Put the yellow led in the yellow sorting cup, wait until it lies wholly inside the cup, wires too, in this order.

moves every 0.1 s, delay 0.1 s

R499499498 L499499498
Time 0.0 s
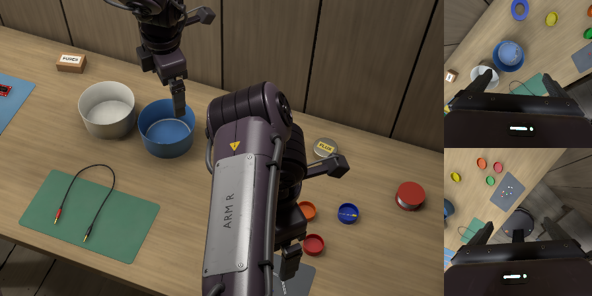C555 R517712361500600500541500409110e501635289 L475736452500600500541500409110e406634444

L499498499
L498497502501500499500
L495494507501499498500
L492491511502499498500
L489489516503498497500
L486487519503498496500
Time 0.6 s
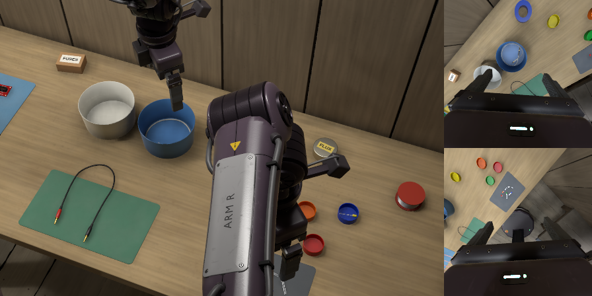C555 R517711361500600500541500409110e501635289 L473733455502600501541500409110e402634444

L484486520503498495500
L481486521503498495500
L480487520503498495500
L480489517502499494500
L481492513502500493500e468513502
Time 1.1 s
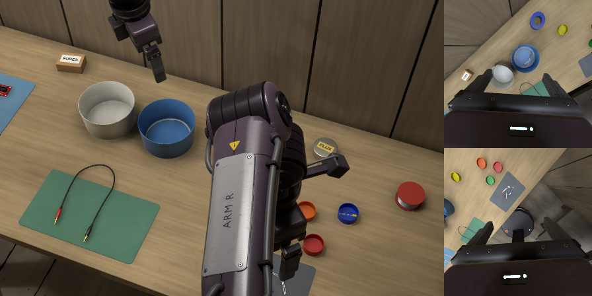C555 R517711361500600500541500409110e501635289 L465727467511599507545501411110e386636447

L483496508501500493500e469516501
L487498503500501493500
L492501498500503492500
L498503492500505492500
L504505486500507492500
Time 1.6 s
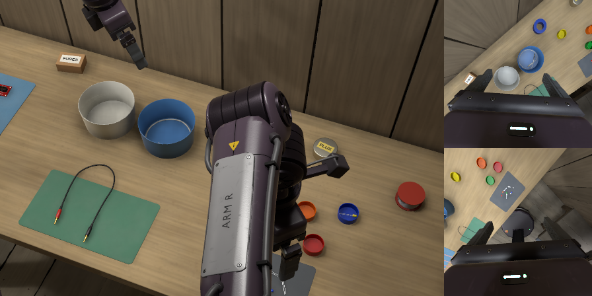C555 R517711361500600500541500409110e501635289 L457725471526596507543495410110e368649448

L510504481500509492500e491533502
L516503476500510491500
L521500472500511491500e501532502
L524498469501512491500e508530502
L525494468502513492500e512531502
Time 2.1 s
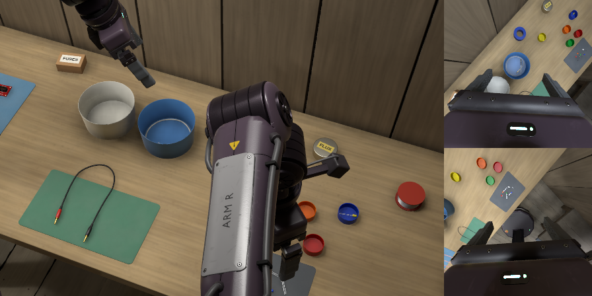C555 R517712361500600500541500409110e501635289 L467727459543590500523489403110e364672449

L527492467502513492500
R499500499 L527490468503513492500
L525488469504512492500
L522487472504511493500
L519488475503509494500
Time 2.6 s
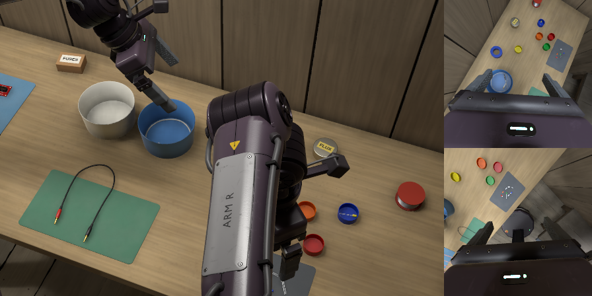C555 R517712361500600500541500409110e501635289 L481722443555583493498493400110e373685450

L515489479503508495500
L511492484502506497500
L507494489501504498500
L502496494
hold
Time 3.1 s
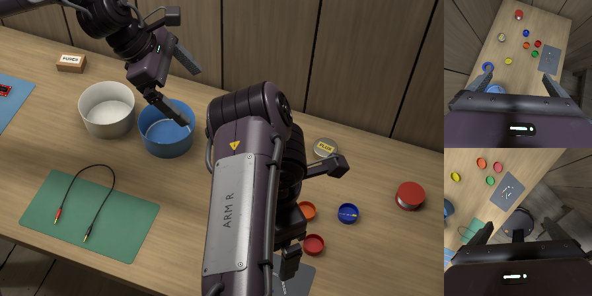C555 R517712361500600500541500409110e501635289 L488718434559580489485497401110e379689450

L499499499
hold
hold
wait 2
L498498497
hold
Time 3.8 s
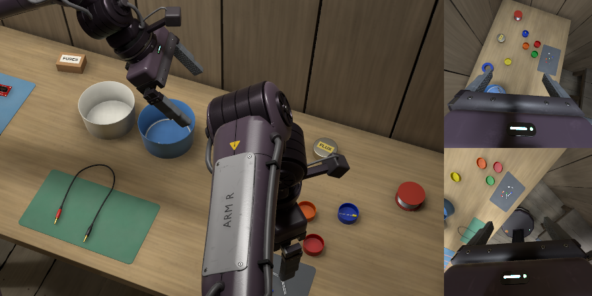C555 R517712361500600500541500409110e501635289 L488718434559580489485497401110e379689450

hold
hold
L510501496501500500460e515503501
L522503492501501501460e531503502
L534504489501501503460e545501502
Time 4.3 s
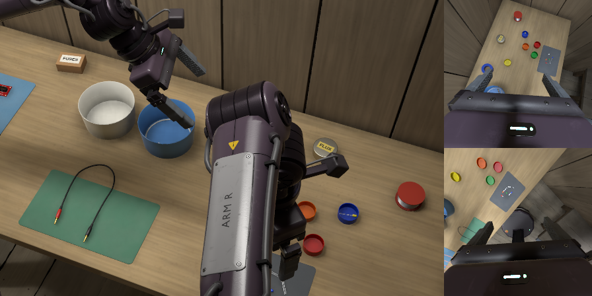C555 R517711361500600500541500409110e501635289 L491718433559580489485498401110e381689450

L541505486501501504460e553496500
L545506484502501505460e556490497
L545506485502501505460e554485494
L545505485502501504460e552480491
L546505485502501504460e551477487
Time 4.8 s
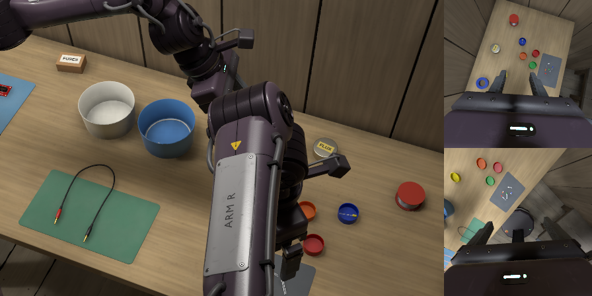C555 R518712361500600500541500409110e501635289 L515722426551585490483499401043e408685449

L546505485501501504472e551475482
L547506486501501504500e551480475
L547506486502501504500
L546507485502502504500
L540507485501501504500
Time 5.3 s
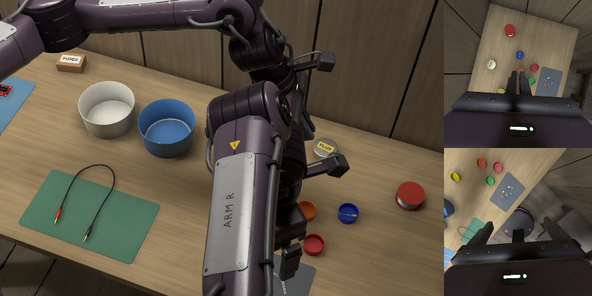C555 R517712361500600500541500409110e501635289 L541726418544590491480500402006e436674437

L534507486500501503500e542483454
L527506489501501502500e534482453
Re500501503 L518503494e525488461
L510503496e516495469
L506504497500500500500e515498470
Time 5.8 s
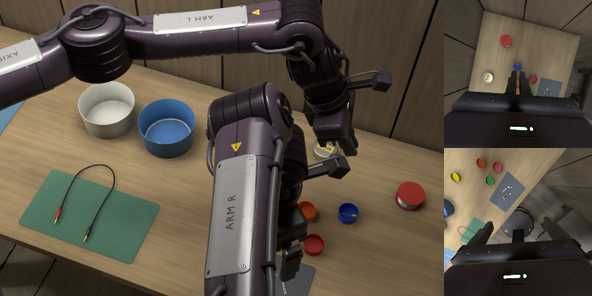C555 R517712361500600500541500409110e501635289 L557729413539592492479501402006e455665415

L506503496e516498464
L507504495500499499500e514500465
L506502495500499500500e511501468
L503504496e507503478
L500508497e503507489
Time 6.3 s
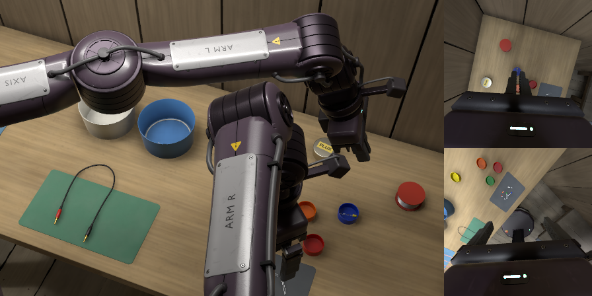C555 R518712361500600500541500409110e501635289 L563731412539592492479501402006e461664400

L497510498e501507496
hold
hold
hold
hold
hold
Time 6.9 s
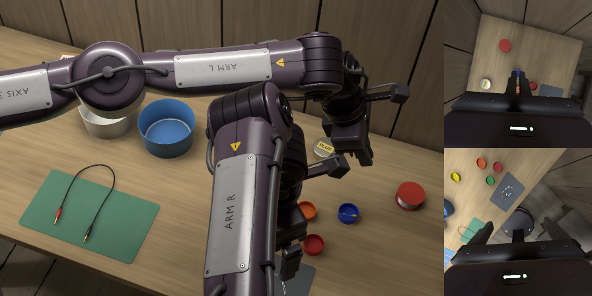C555 R517712361500600500541500409110e501635289 L564734411538592492479500402006e462665397

R499500499 L495500499
R499504499e500506503 L495504499e501507498
R499510499e500512503 L495510499e501513498
R499516500e500518503 L495516499500501500500e500519499
R499521500e501522503 L496521499e500523499
R498525500e501524503 L496524499e501525498
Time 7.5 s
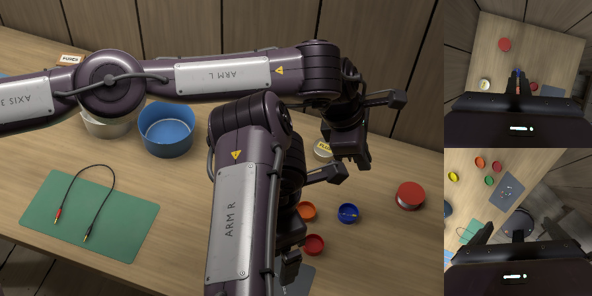C555 R518716361500600500541500409110e501639289 L564739412538592492479500402006e462670397

R498522499e501523502 L495521499e501524498
R499519499e500522502 L495518498e500523499
R499520499e500522503 L495519498e500523499
R498521500e500522503 L495520499e500524499
R498522500e500523503 L495521500e500525498
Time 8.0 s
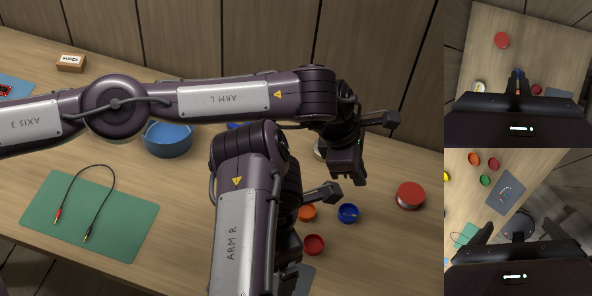C555 R518729361500600500541500409110e502651289 L564751411538592492478500402006e462682397

R499520500e500523503 L495521499e500524498
R499519500e500522503 L495519499e500522499
R499519499e500521503 L496518499e500522499
R499520499e500522502 L496519499e500523499
R499520499e500522502 L495521498e500524498
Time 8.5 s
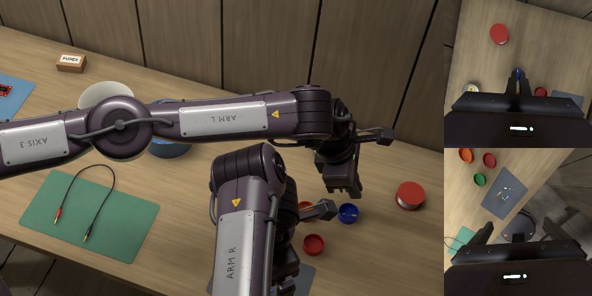C555 R517740361500600500541500409110e502663289 L564763412538592492478500402006e462693397

R499518500e500521503 L495518499e500523498
R498514500e499519503 L495513499e500520499
R498507500e499512503 L496506499e500512499
Le500505499
hold
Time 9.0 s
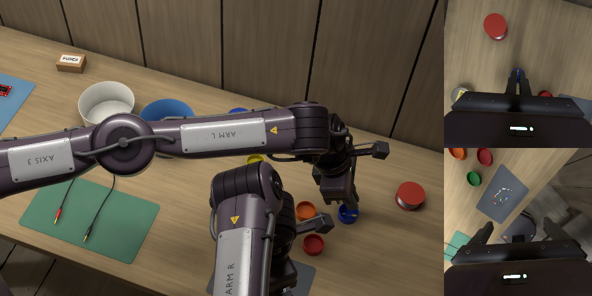C555 R518749361500600500541500409110e501672289 L564772412538592492478500402006e462703397

hold
L495501499
hold
R499500499 L495505499
L495512499e498505505
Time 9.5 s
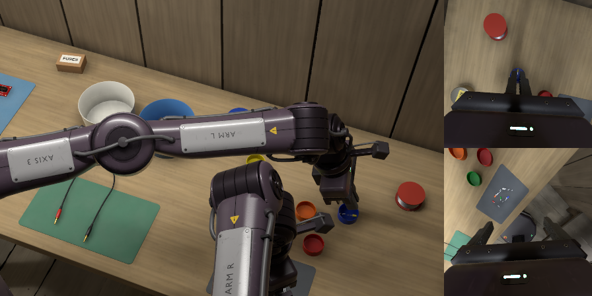C555 R517749361500600500541500409110e501672289 L564772412538592492478500402006e462703397

L495516499
L495515499
L495512499
L496508499
L496504499
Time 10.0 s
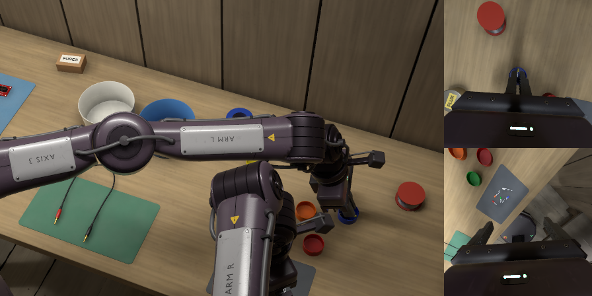C555 R518749361500600500541500409110e501672289 L563779412538592492478500402006e461705400

hold
hold
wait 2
L496501499
L496503499
L495503498
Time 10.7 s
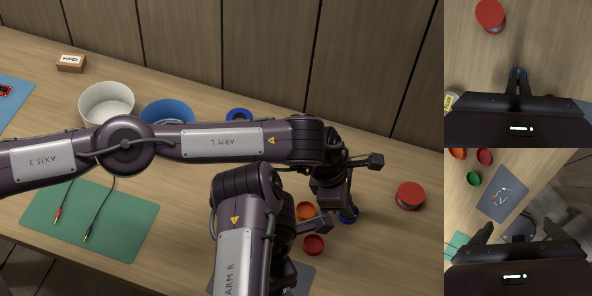C555 R517749361500600500541500409110e501672289 L563781412538592492478500402006e462706399

L496502499
hold
hold
hold
L495500499500500500497
hold
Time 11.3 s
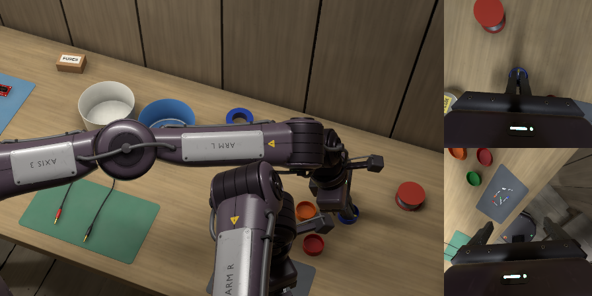C555 R517749361500600500541500409110e501672289 L563782412538592492478500402006e462707398

hold
hold
hold
hold
L496498499
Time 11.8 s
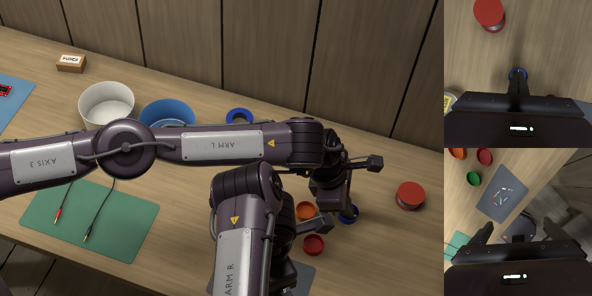C555 R517749361500600500541500409110e501672289 L563782412538592492478500402000e462707399

L496496499
L496492499
L496489499
L496487499
L496486498
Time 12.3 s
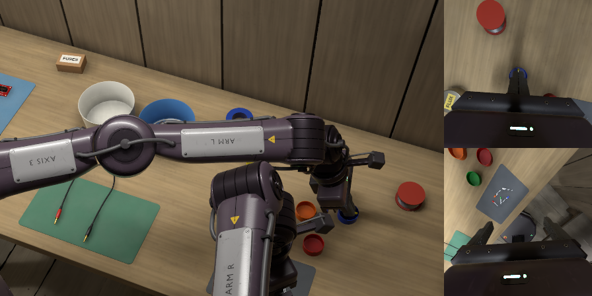C555 R517749361500600500541500409110e501672289 L563779412538592492478500402000e462706399

L495489499
hold
hold
hold
hold
L490494503
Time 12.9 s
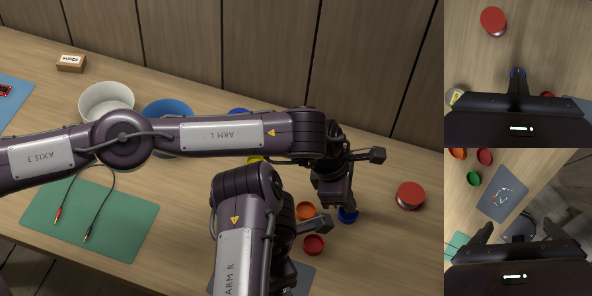C555 R518749361500600500541500409110e501672289 L563776412538592492478500402000e461703400

L482489508
L470490516
L461495522
L457497525
L456499524
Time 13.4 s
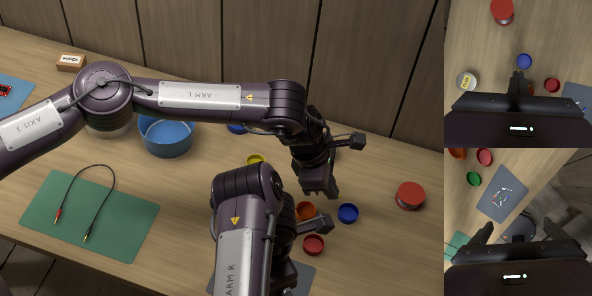C555 R517749361500600500541500409110e501672289 L552772419539592492479501402000e450698422

L456500524
L457500525e463499530
L458500525e464499525
L461500523e466498520
L466502519e471500515
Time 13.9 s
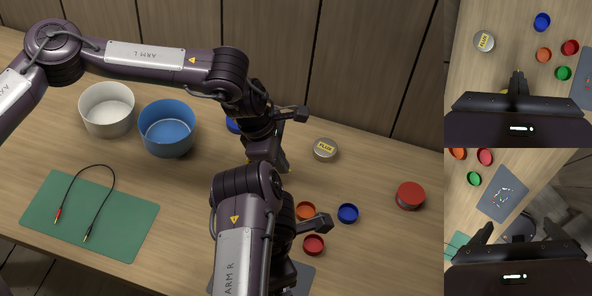C555 R517749361500600500541500409110e501672289 L529772433539592492478501402000e428698443

L473504515
L484508509
L493510503
L498507500
hold
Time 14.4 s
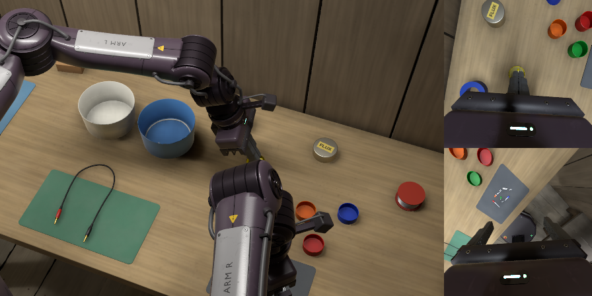C555 R517749361500600500541500409110e501673289 L517775441538592492478500402000e417699448

hold
hold
L501502499
L503505499
L502506499
L501505499
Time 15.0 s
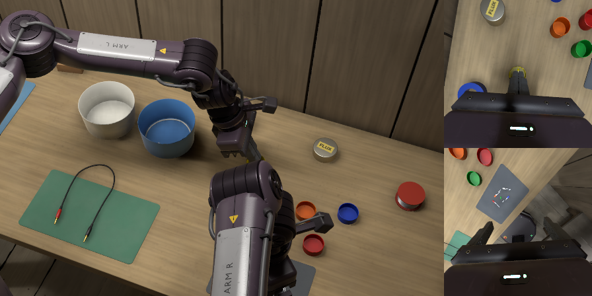C555 R517749361500600500541500409110e501673289 L518778441538592492478500402000e418700448

L500504499
L499504498
L499505498
L499505499
hold
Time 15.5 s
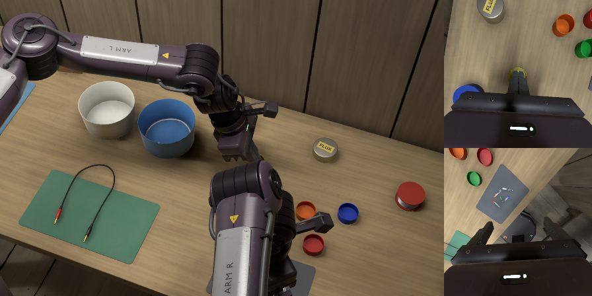C555 R517749361500600500541500409110e501673289 L518781441538592492478500402000e418701448

hold
hold
hold
L499499499500500500507
hold
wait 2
